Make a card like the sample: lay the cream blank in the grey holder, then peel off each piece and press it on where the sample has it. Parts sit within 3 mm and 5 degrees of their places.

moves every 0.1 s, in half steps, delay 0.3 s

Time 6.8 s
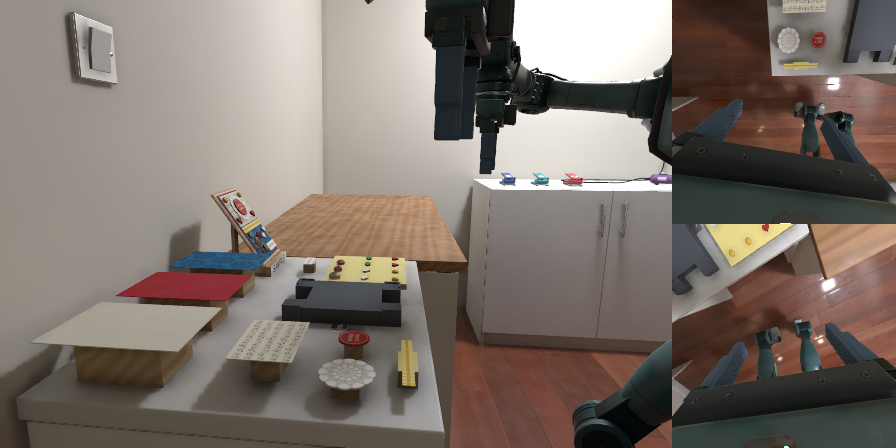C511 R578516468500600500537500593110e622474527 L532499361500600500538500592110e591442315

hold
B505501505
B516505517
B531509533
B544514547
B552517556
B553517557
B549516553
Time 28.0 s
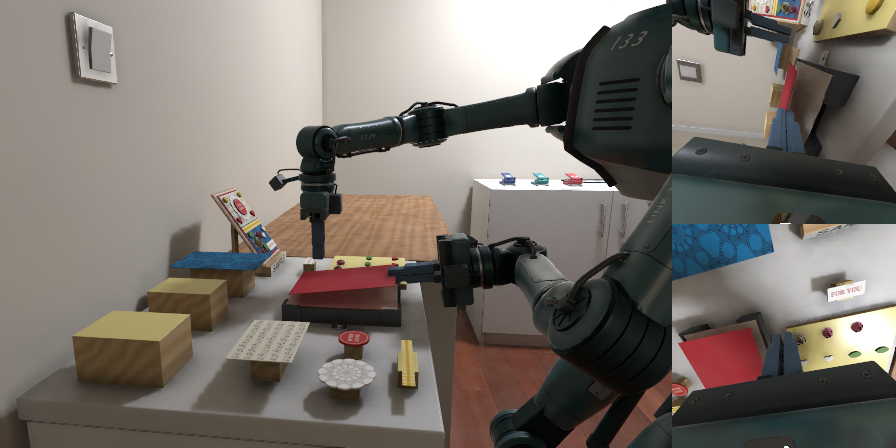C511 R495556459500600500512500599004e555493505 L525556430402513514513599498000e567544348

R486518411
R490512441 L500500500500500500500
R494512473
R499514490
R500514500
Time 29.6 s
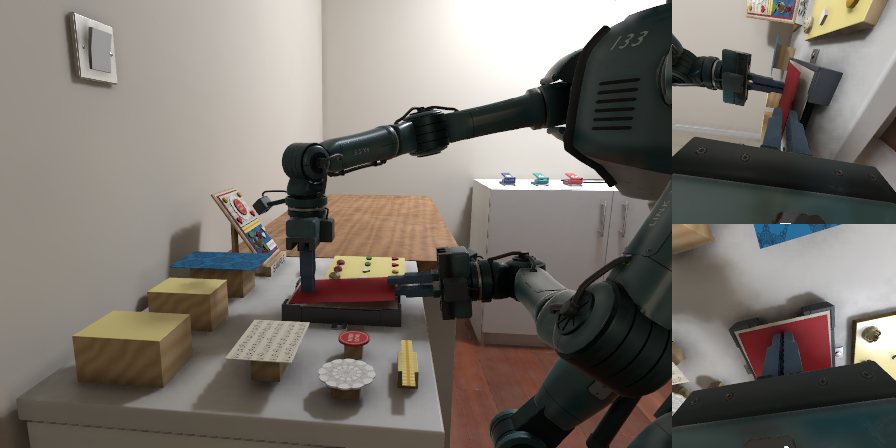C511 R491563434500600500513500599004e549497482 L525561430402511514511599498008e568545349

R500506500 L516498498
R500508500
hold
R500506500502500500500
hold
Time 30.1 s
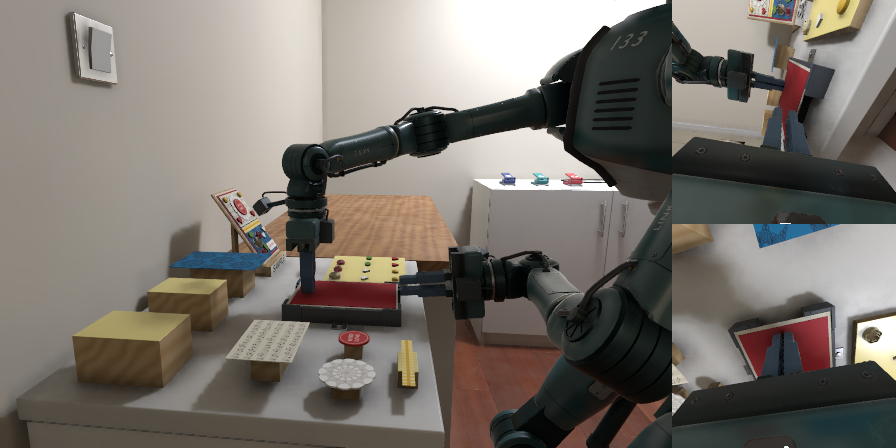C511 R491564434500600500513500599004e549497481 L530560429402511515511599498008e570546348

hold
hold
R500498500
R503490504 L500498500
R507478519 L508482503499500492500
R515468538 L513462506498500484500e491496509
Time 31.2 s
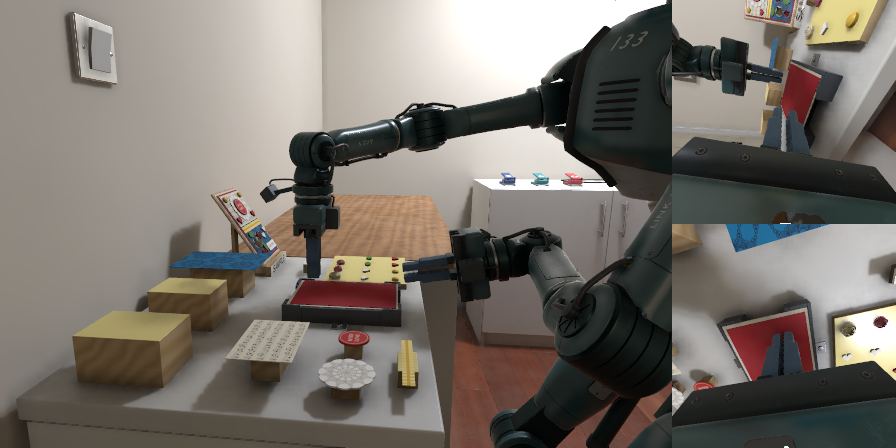C511 R495558443500600501513499599004e550495492 L530554431403521514521598497008e568545350

R546472613 L381500548498500484500e462464548
R545476611 L381500548498500484500e463460552
R542482601 L385502546498502486500e465456555
R530492575 L396510536498502488500
R518502546 L411520526
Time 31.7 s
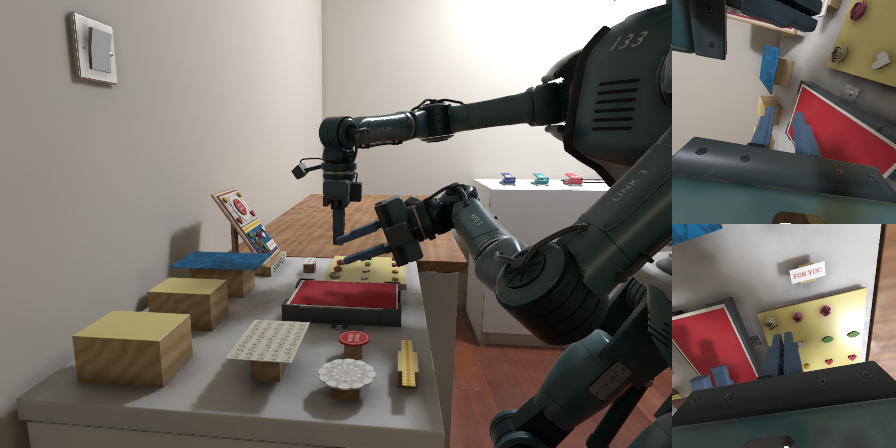C511 R506551473499600500513500599004e564490521 L502549443409539512539592495026e557537362

R509506523 L434524517499500496500
R504504512 L457522508
R500502502500498500500 L478514503
R500500500 L490508499
R500500500500500500500
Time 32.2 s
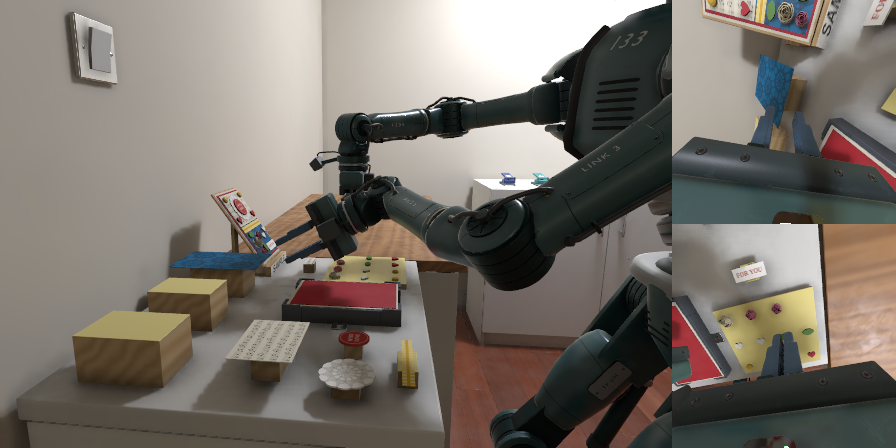C511 R513549490500600500513500599004e575489532 L477552452413548512547588494026e551528375

hold
hold
hold
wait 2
L486508502
L472514504
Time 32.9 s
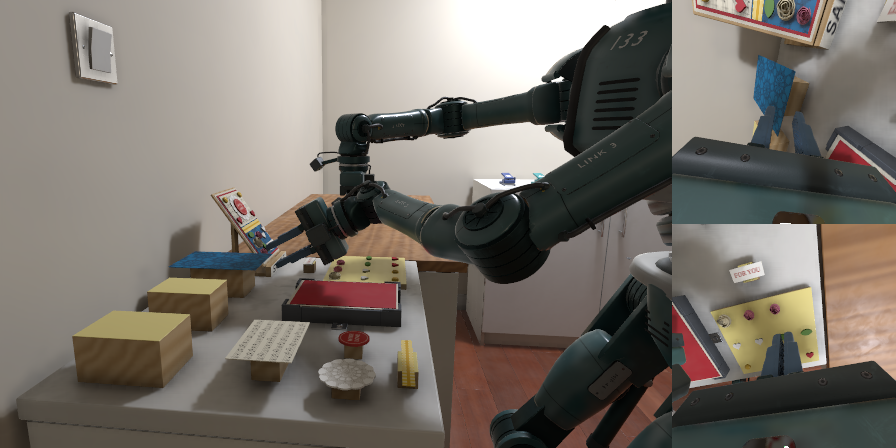C511 R513549491500600500513500599004e575489533 L474553452413548512547588494026e550527377

L468516504500502502500
L474512504
L484508502
L492504503500500500474
hold
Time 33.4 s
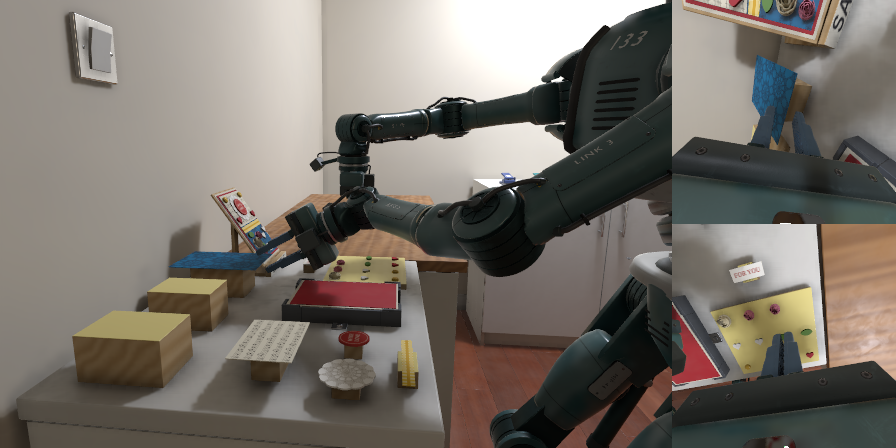C511 R513549491500600500513500599004e575489533 L468556453413547513546588494026e550526379

hold
hold
hold
hold
L502502500500500500500
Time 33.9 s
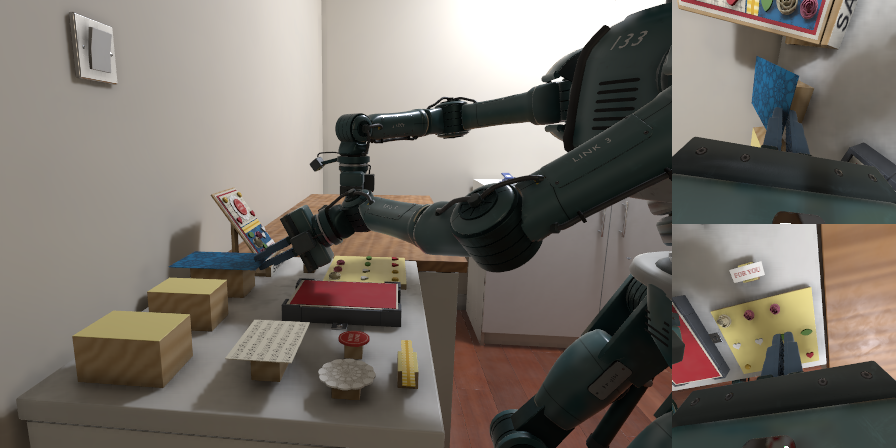C511 R513549491500600500513500599004e575489533 L467557453412547513546588494007e550525380

L506478499502500514500
L516452496504500530500
L542442484505500538500
L569446472505500536500
L594468461505500522500e515536433
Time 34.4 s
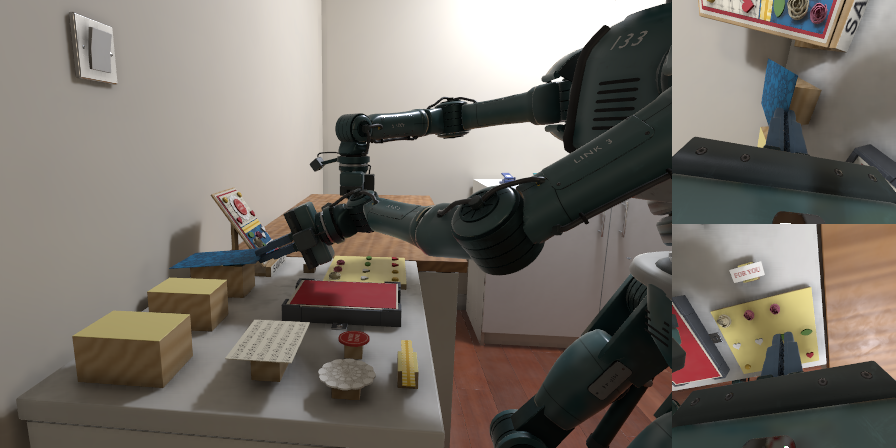C511 R513549491500600500513500599004e575489533 L467552453408538513537593495002e550526379

R497498496 L611492453e523538432
R489490481 L618506448e532538435
R478486461 L616510450e535536445
R460502429 L609518453500498502500e538534452
R446522402 L601526454501498504500e541532458
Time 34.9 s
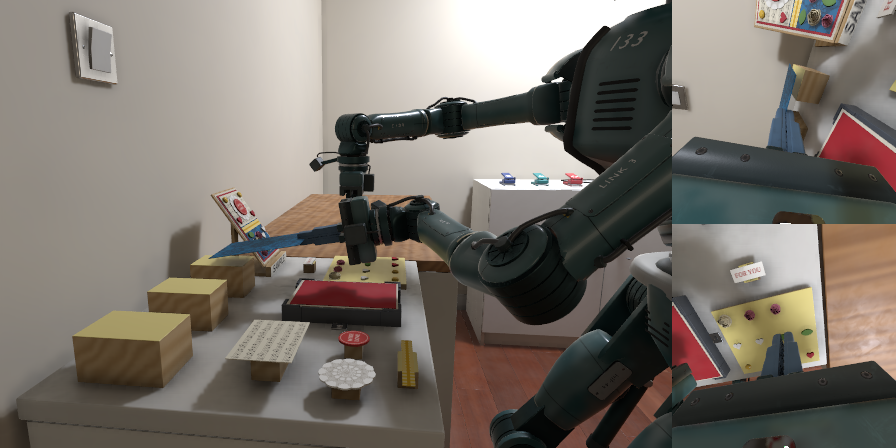C511 R513549490500600500513500599004e575489532 L490544444403518514518598498000e554534364

R441532393 L589534460501500506500e541528462
R444530401500502500500 L578542465501500506500e538524469
R460524427 L559538474501500506500
R476518455 L538526483501500506500
R487510480 L519514491
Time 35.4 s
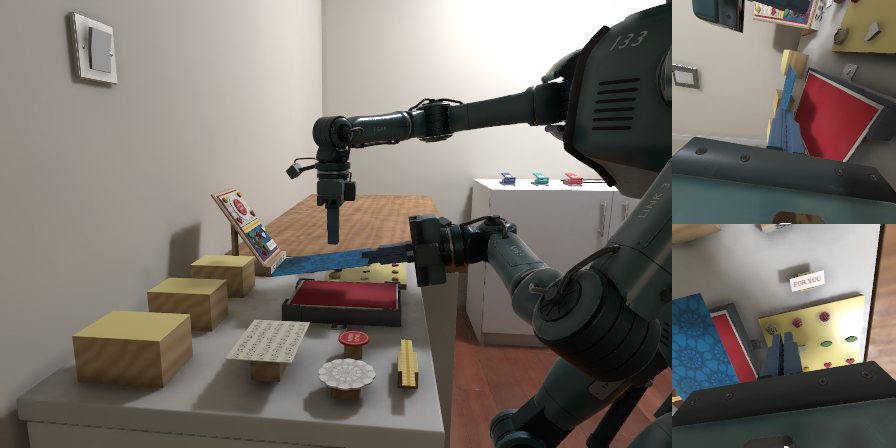C511 R501552468500600500513500599004e561491517 L517550433402515515515599498000e564543351

R495504491 L508508497
hold
hold
hold
hold
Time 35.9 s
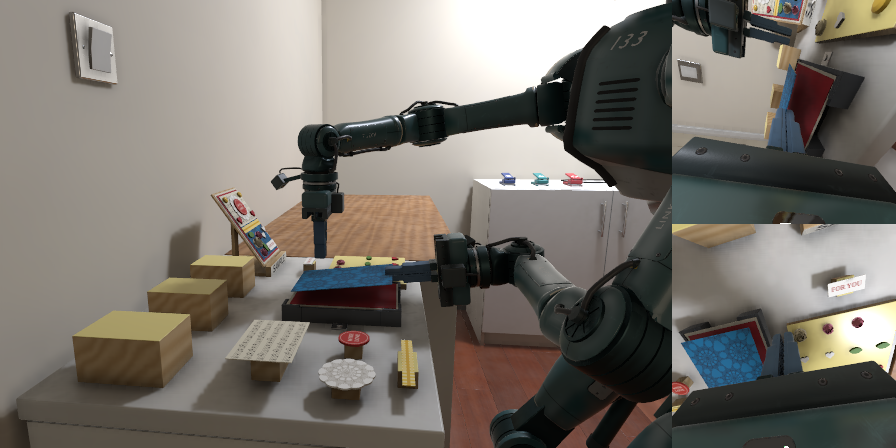C511 R496556459500600500513500599004e555493505 L524556430402512515512599499000e569546348

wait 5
R496506472 L502516500500500502500
R492512441 L504532499
R486520409 L502528500498500502500
R484522397 L500514500
R488520413 L500504500500500500500
R492514443500498502500
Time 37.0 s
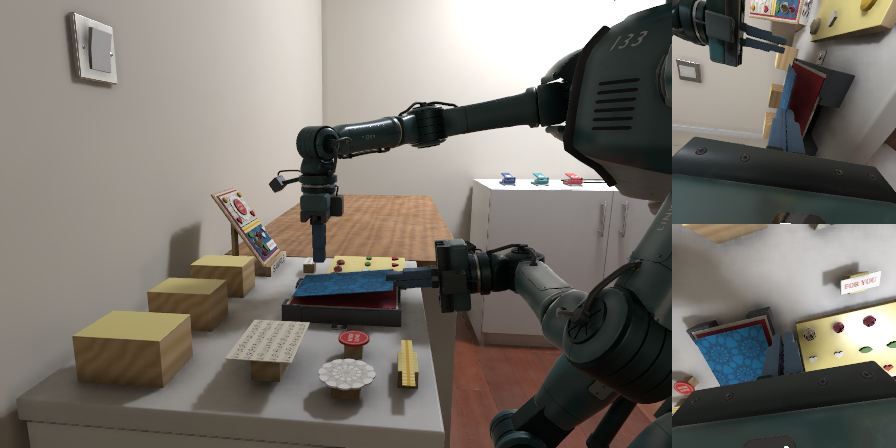C511 R495557453500600500513500599004e553494501 L524559430402512514511599499000e571547348

R494512473
R497514492
R500514500500500500500
R500510502
R500506500
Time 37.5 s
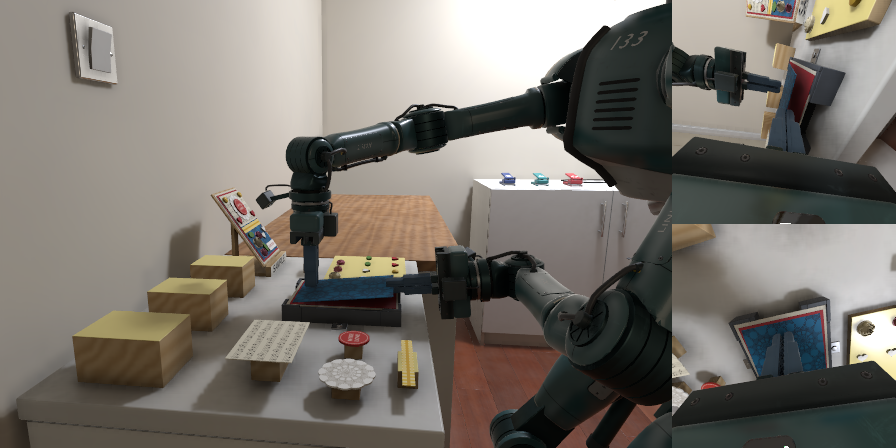C511 R493561434500600500513500599004e549496483 L524561430402511514511599498000e571547348

L500500500500500500510
L500500500500500500509
hold
hold
L502500500
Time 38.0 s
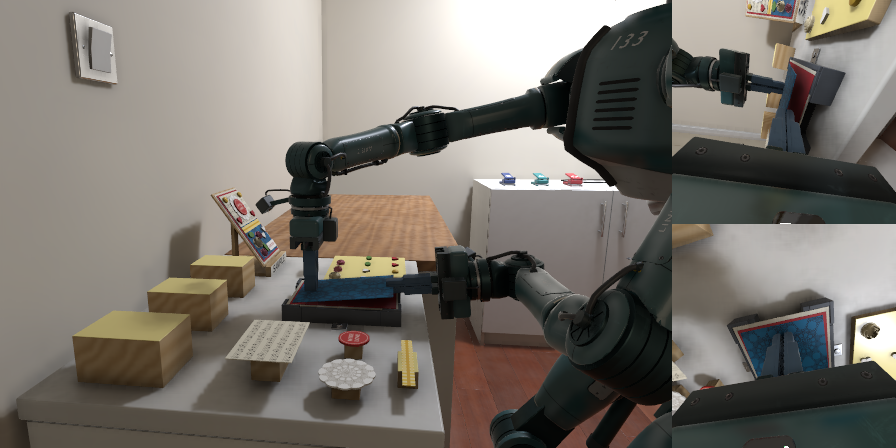C511 R493563434500600500513500599003e549497483 L524561430402511514511599498000e571547348

L508500499
L518498498
L524498497
L522498497
R500506500 L514498498
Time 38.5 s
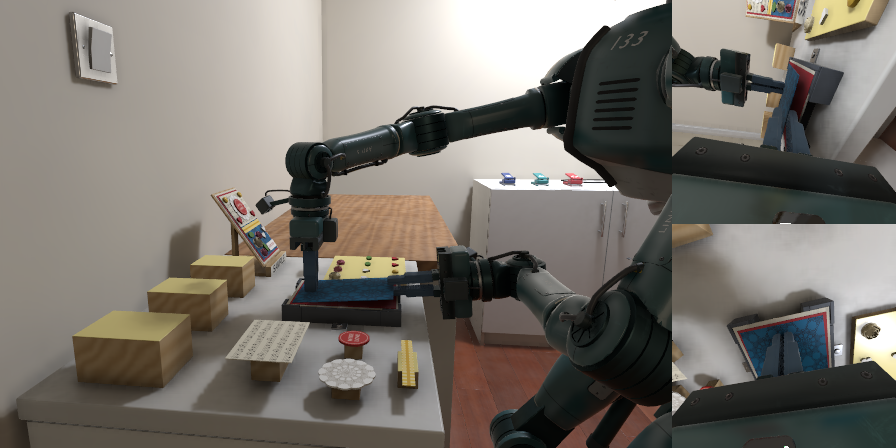C511 R493563434500600500513500599003e549497483 L526561430402511514511599498008e571547348

R500506500
hold
hold
hold
hold
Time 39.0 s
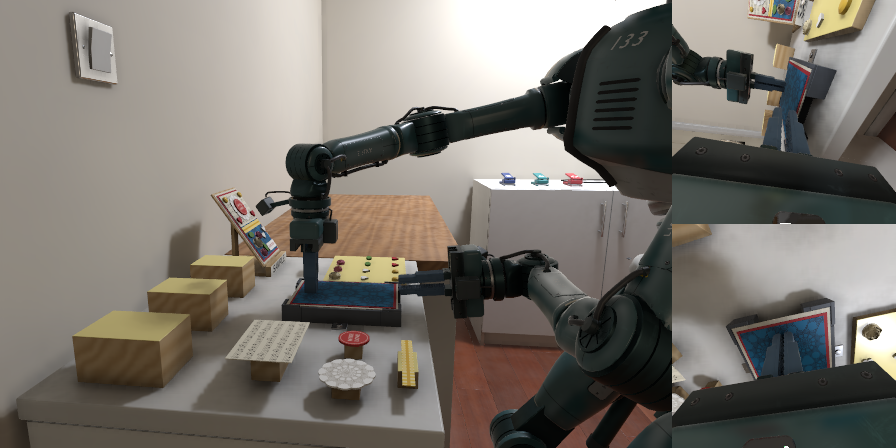C511 R493564434500600500513500599003e549497482 L529560429402511514511599498008e573548348

hold
R500498500 L509486491499500494500
R500492502500502500500 L515470478498500488500
R508482515500512500500 L501452460496498474500e485484466
R517476534500524500519 L478442444495498460540e472474457
R526484561500542500500 L457454433494500452540e469464448
R537496580500558500500 L445474425493500446540e470458442
R542502587500566500500 L439484422492500445540e468452442
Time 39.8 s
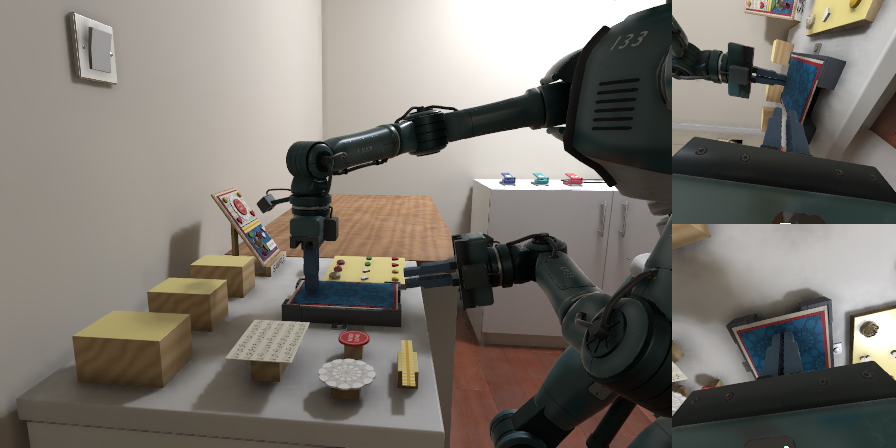C511 R493562435500600500516500599004e549497485 L531554424403521514521598497008e572547343

R544502589500566500500 L439488424490500445540e467450450
R542502589500566500500 L438496430490500445540
R542502589500566500500 L437502436492500443538
R542504589500566498500 L434512444492500443500
R542502587500566498500 L431518453492500445500
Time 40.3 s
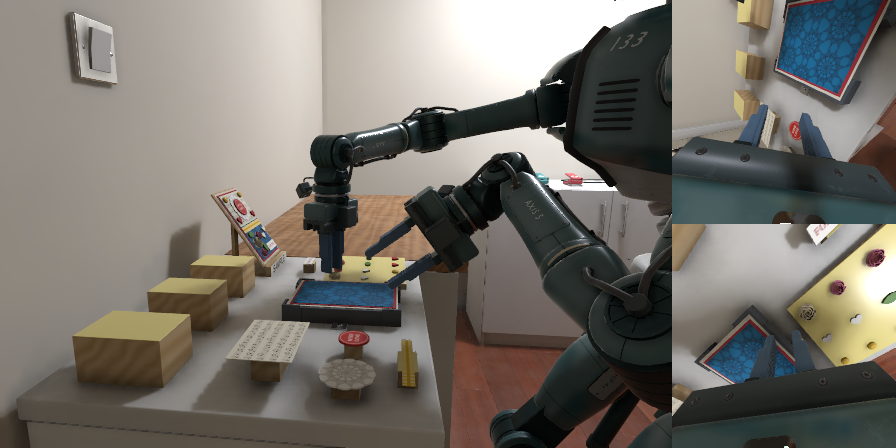C511 R503560456499600500562500578023e556496508 L517546405424564510564577491049e564535328

R544502589500566500500 L430524459492500445500
R544504589500566500500 L428526461492500445500
R542504583500560500500 L433526465493500448500
R537504578500552500500 L437526468494500454500
R531508564500538500500 L450528473496500468500
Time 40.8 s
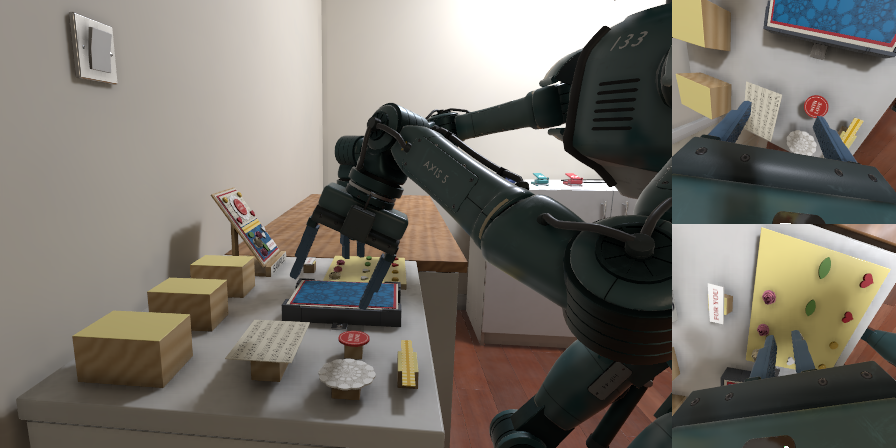C511 R514561479500600500596500528023e571496527 L499549390466594505593534487087e554524328

R522510545500518498500 L467528480496500486500
R511508525500506498500e514490510 L482522488498500498500
R506504511e507494505 L491512495
Re502498502 L498506498500500500500
L500502500
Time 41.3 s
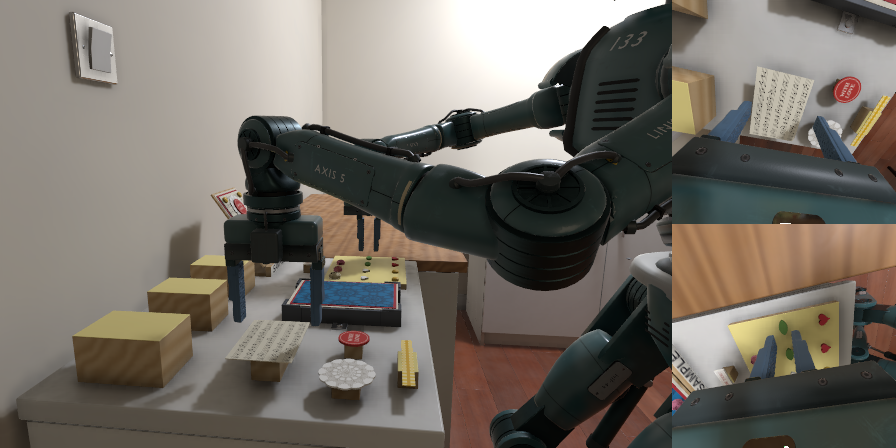C511 R523563498500600500599500488023e585495538 L484556382501600501599500486087e544516339

hold
hold
hold
R498518498
R497532496
R498528498
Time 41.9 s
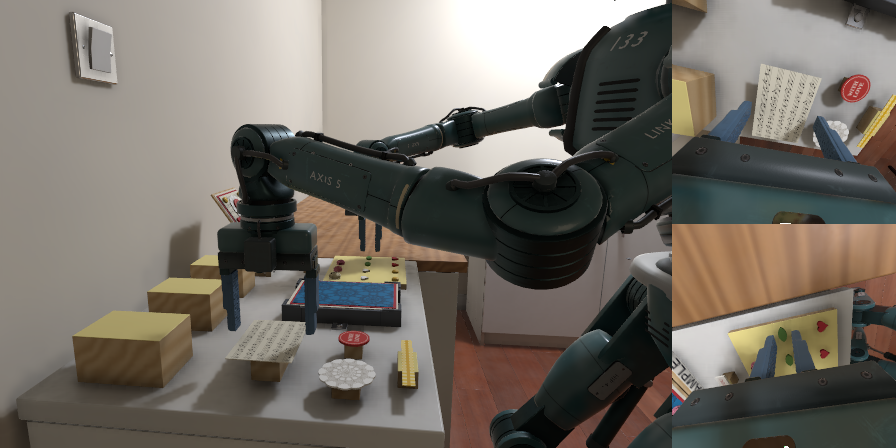C511 R523563499500600500599500487023e586494539 L483558381501600501599499486087e544516340

R498514500
R500506500
R500504500500500502487
hold
hold
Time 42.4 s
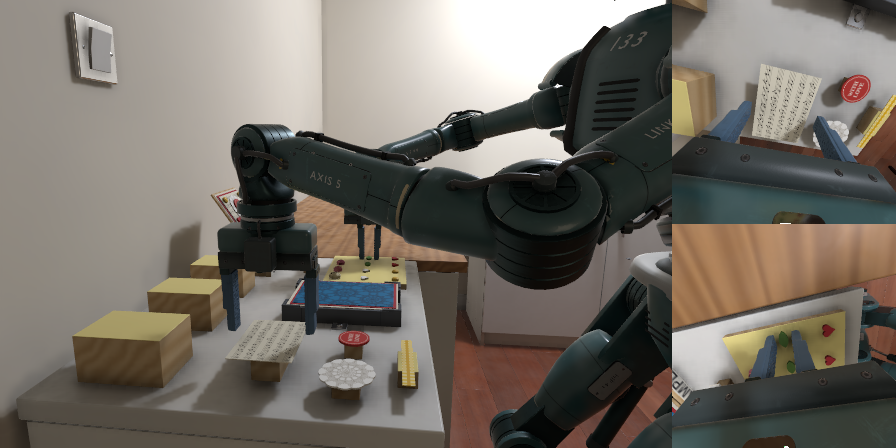C511 R523568499500600500599500487022e585496538 L483557381501600501599500486087e544516340

hold
R502504500
hold
R502500498500498498497
R502486486500490498500
R501470466500480500500
R498470438500460500500
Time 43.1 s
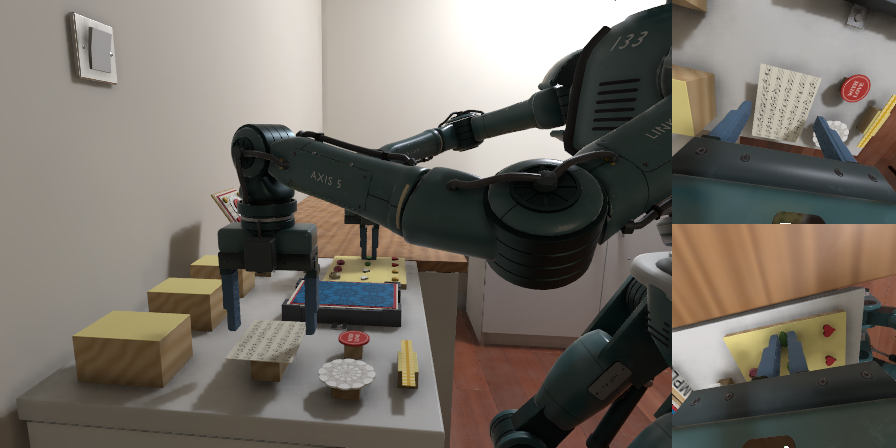C511 R523568499499600500599501487012e585496538 L483558381501600501599500486087e544516340

R496482414500442500500
R497490402500434498500
R498490399500434498500
R498490399500434500500
R499490401500434500500
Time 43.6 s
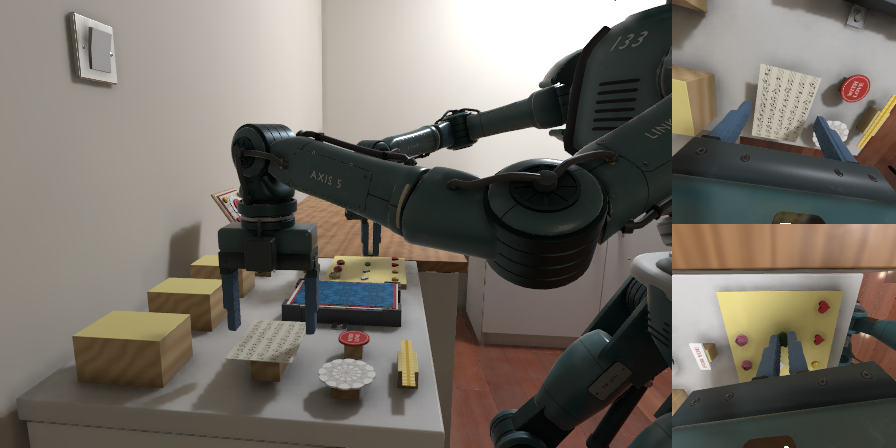C511 R523563487500600500599500516012e580496535 L483558381501600501599500486087e544516340

R498490399500434500500
R498490399500434500500
R499492401498434500500
R499492401498436500500
R499492401500438500500
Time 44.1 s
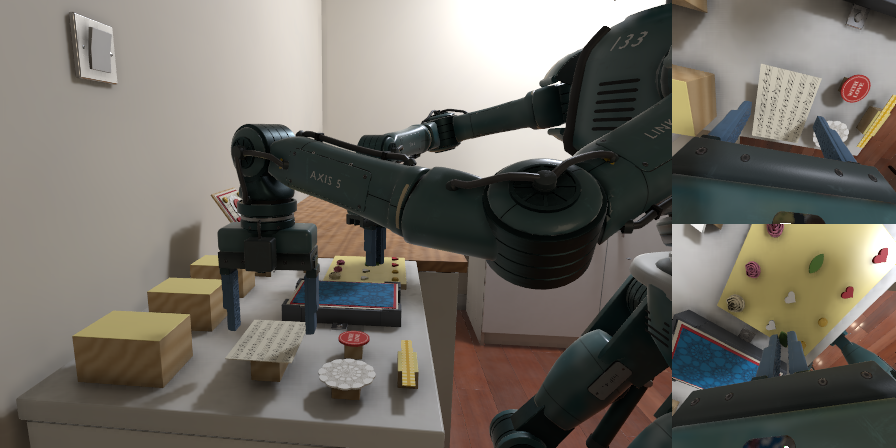C511 R523560460500600500571500570012e566497521 L483557381501600501599500486087e544516340

R497494404500444500500
R498502428500464500500
R500506454500484500500
R499506478498494500500
R499504490
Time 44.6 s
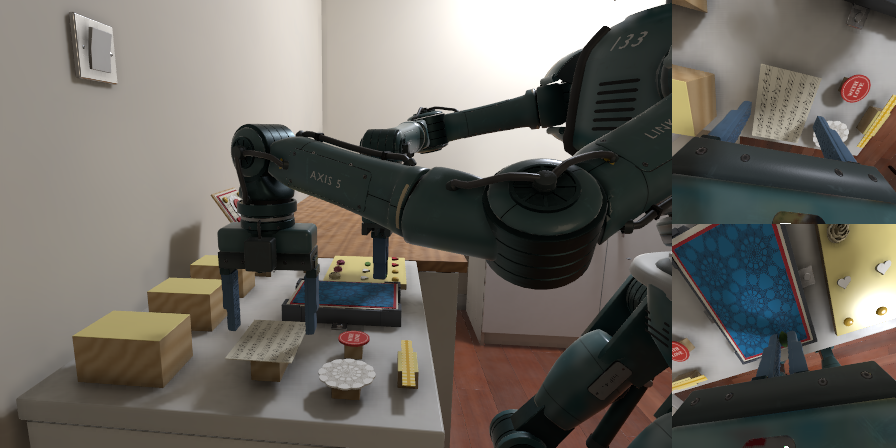C511 R523558434500600500521500598012e554496502 L483558381501600501599500486087e544516340

hold
hold
hold
hold
hold
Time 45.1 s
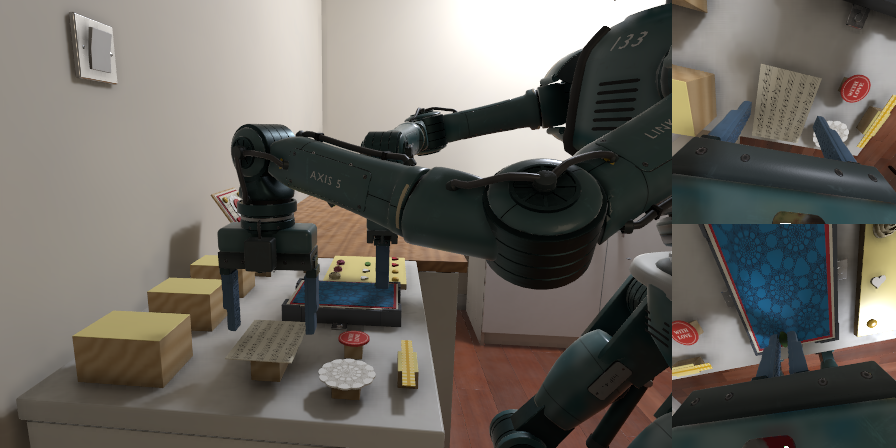C511 R523559427500600500513500599012e552497496 L483558381501600501599500486087e544516340

R502514500 L498512500
R502528500502500500500 L496524501498498502500
R502524500 L496522501
R500510500 L498512500
hold
R500502500500500502505
hold
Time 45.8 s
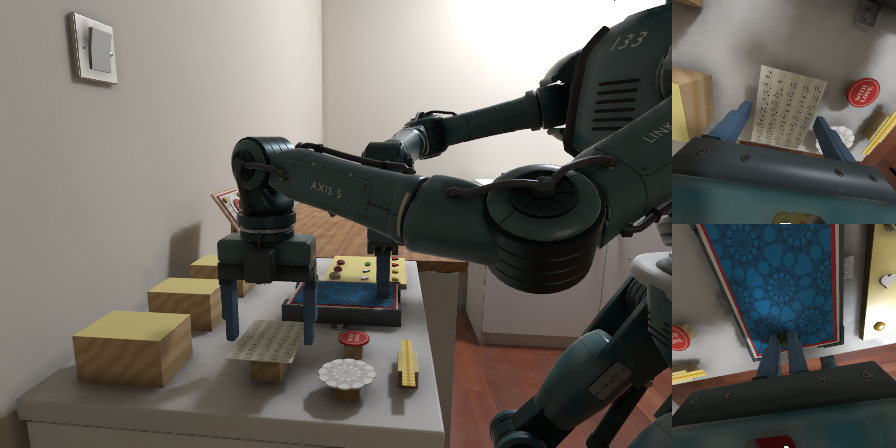C511 R523563427500600500513500599012e552499495 L482561381500600500599500487087e544517340

hold
hold
L500500500500500500486
R500494500
R500488500
hold
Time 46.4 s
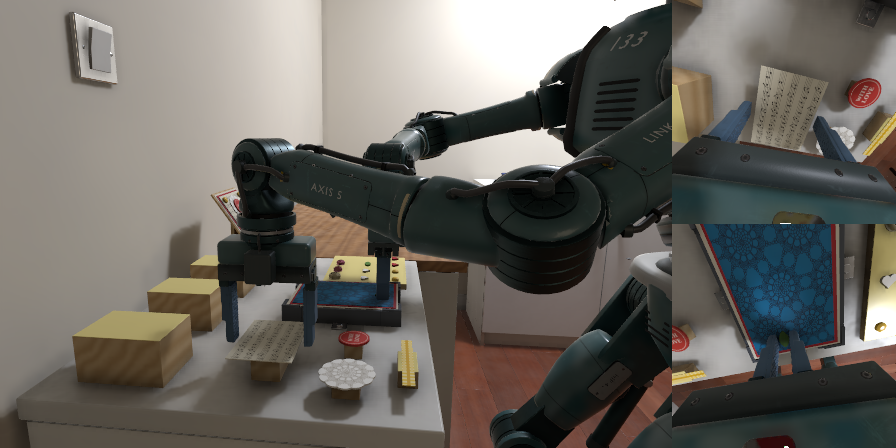C511 R523564427499600501513500599017e552499495 L482561381500600500599500487087e544517340

R498496500
hold
R500500500500500500490
hold
hold
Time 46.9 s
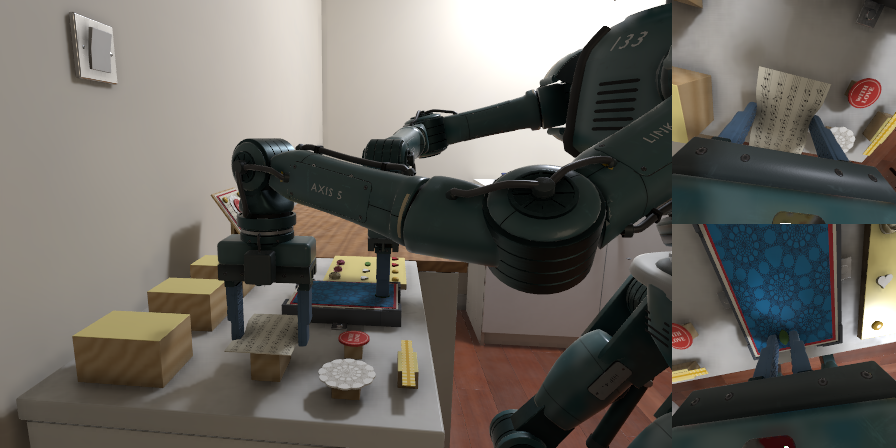C511 R523562427499600501513500599017e552498496 L482561381500600500599500487073e544517340

R500500500
R500502500
R500508500
R500510500
hold
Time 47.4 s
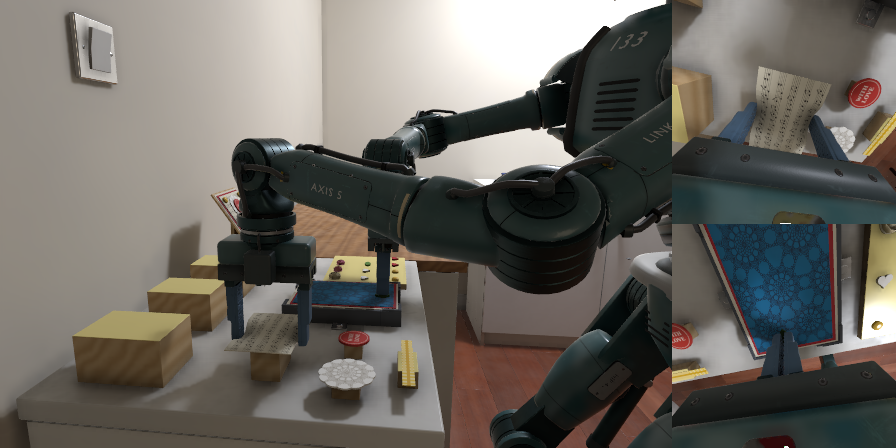C511 R523562427499600501513500599003e552498496 L482561382500600500599500487073e544517340

hold
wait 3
R500498500 L507486521
R501490504 L515472548
R505482520 L524478586
R512480541500500500520 L534494614
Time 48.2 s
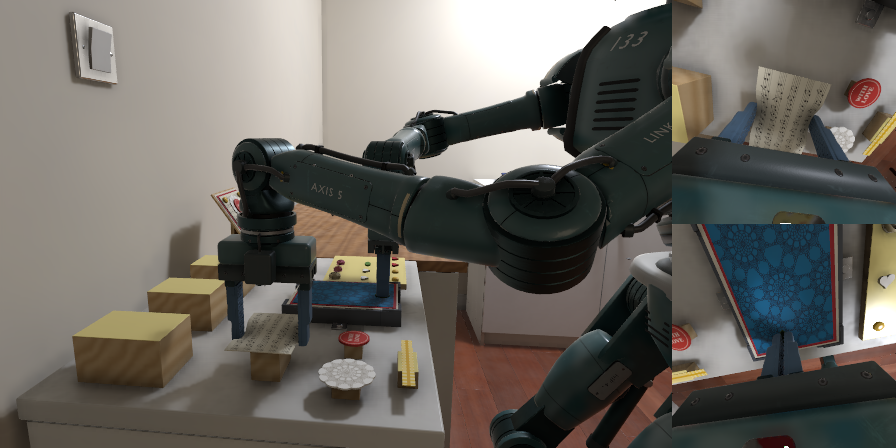C511 R523563427499600501513500599003e552499496 L482561382500600500599500487073e544517340

R520490574 L538500630
R528500603 L538500632500502500500
R532506617 L540500628
R532508617500500498500 L537502620
R531508613 L528506589
